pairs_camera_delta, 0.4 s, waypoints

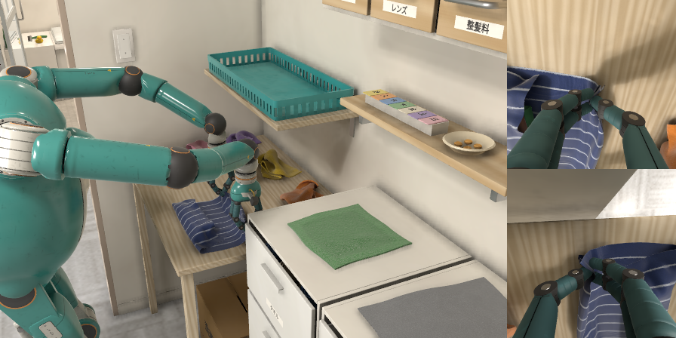R -21 164 1553, 0 91 42, -92 16 -35, 0, tips 0 -7 143, 12 5 145, -12 4 145. L -102 70 1750, 7 89 45, 92 -24 32, 0, tips 0 7 146, 12 -5 147, -12 -5 147. Base. Camera 868, -3 -90 -43

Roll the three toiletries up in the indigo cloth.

R: position x=-16 y=-18 z=-16 rotation rx=+2.2 ry=+2.0 rz=-4.2 grip=+1 thumb thumb_x=+0 thumb_y=+11 thumb_z=-5 index index_x=+0 index_y=-9 index_z=-4 middle middle_x=+0 middle_y=-9 middle_z=-4 | L: position x=-18 y=-23 z=-18 rotation rx=+1.1 ry=+1.3 rz=-2.8 thumb thumb_x=+0 thumb_y=-18 thumb_z=-10 index index_x=+0 index_y=+15 index_z=-7 middle middle_x=+0 middle_y=+14 middle_z=-7 | base forward=+0 left=+0 turn_left=+0.0
